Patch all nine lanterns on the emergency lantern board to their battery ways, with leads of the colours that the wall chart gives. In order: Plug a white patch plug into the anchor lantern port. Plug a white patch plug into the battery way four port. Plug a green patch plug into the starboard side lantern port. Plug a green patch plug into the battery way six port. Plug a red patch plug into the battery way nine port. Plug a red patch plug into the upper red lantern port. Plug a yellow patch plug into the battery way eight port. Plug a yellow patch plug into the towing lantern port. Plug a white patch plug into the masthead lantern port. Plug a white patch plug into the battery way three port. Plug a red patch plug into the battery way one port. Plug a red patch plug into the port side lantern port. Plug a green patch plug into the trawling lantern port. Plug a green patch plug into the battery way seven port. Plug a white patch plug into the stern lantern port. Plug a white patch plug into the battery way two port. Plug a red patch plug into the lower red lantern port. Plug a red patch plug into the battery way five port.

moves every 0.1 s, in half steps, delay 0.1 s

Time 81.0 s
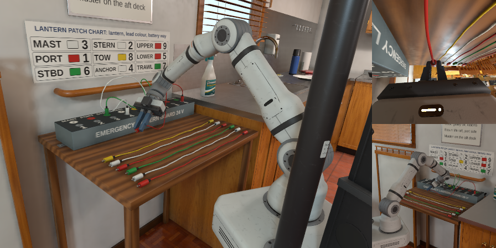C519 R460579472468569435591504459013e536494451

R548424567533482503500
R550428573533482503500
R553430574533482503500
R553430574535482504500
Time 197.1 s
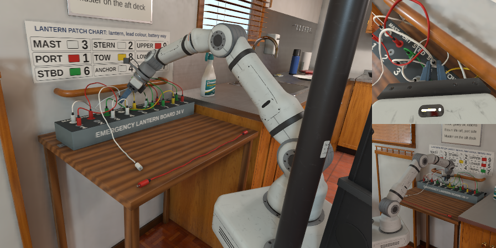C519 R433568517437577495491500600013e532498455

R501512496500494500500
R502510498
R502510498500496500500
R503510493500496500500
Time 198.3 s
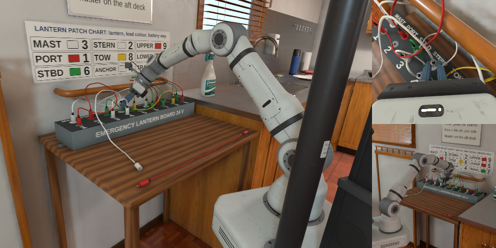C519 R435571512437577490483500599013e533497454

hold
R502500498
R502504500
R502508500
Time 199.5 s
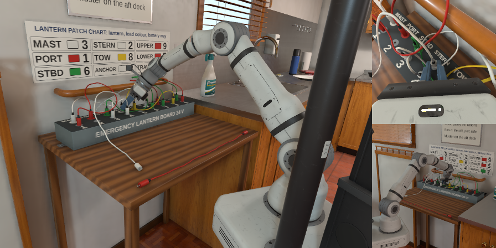C519 R436574511436576490483499599013e533497454

hold
hold
hold
R502504500
R500480500
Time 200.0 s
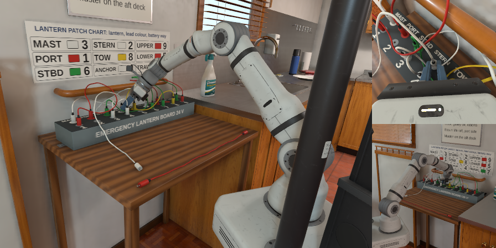C519 R436574511435575490483499599013e533497454

R489462506
R478448512
R466458518
R462470518
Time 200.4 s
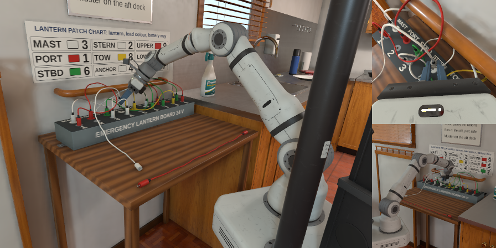C519 R431566513437577489483500599013e531499455

R472478513
R483490505
R492496501
hold
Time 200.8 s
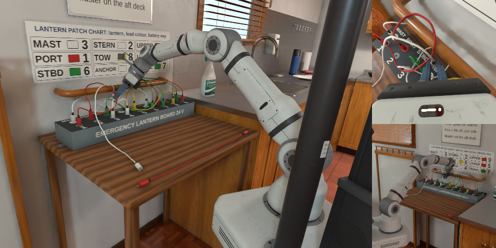C519 R427563515437577489483500599013e529502456

hold
hold
R516498501
R533496503
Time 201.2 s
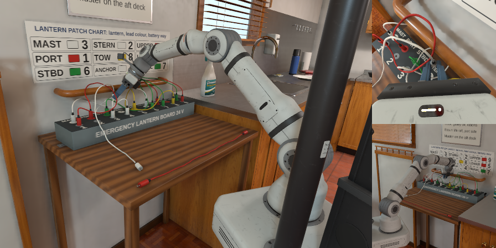C519 R428563515437577489483500599013e529501456

R551494504
R557498503
R553504501
R544510499
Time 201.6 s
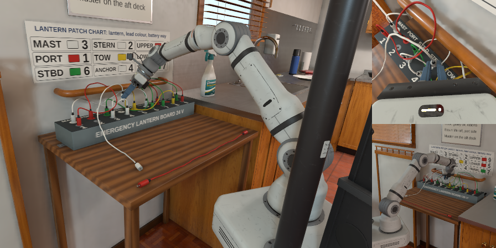C519 R439563516437577490483500599013e536495454

R528516499
R514520500
R504514499500498498500
hold
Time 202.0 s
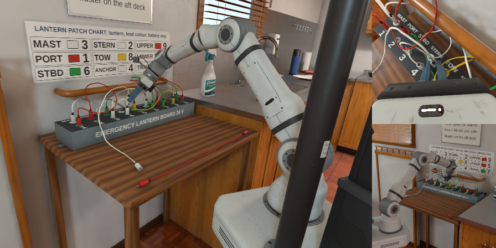C519 R443566516437577489483500599013e538494454

R502498500500500500500
hold
R500502500
R498512500
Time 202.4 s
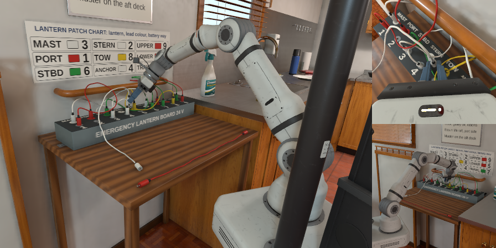C519 R443566516438577489483500599013e538494454

R498524500
R496526501
R490520500500500502500
R479512495
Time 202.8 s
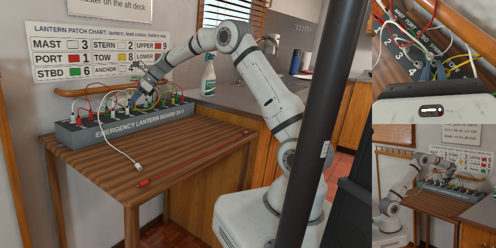C519 R442571516437577489483500599013e537495455

R472504492
R468500489
R469500487
R477500484
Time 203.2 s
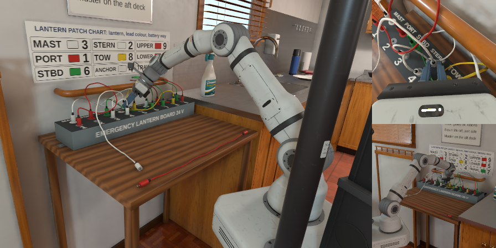C519 R436572514437577489483500598013e533498455

R489498480
R499498482
R504498489
R506498497
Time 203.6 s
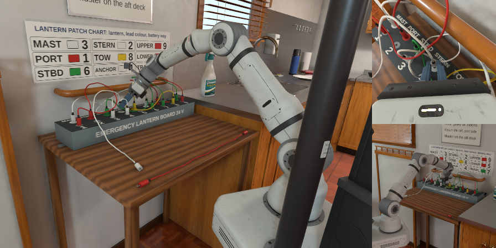C519 R435572510437577489483500599013e533497453

R506496501
R505496503
R505496503
hold
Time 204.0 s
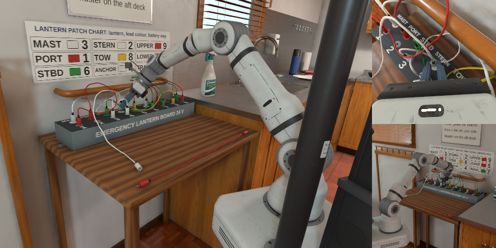C519 R435571511437577489483500598013e534496453

hold
hold
R500500500
R500504500
R500508500
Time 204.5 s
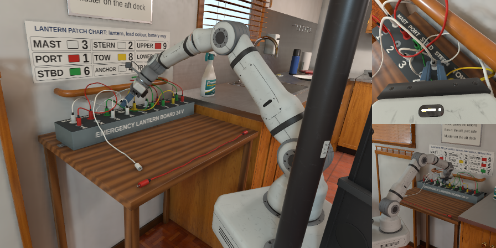C519 R436571511437577489483500598013e534496453

R500512500
R500512500
R502514500
R500516500
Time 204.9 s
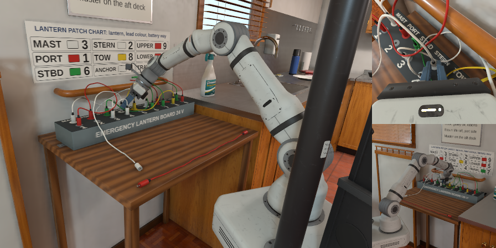C519 R436573511436576489483499598013e533497454

R500518500
R500522500
R500526500
R500528500
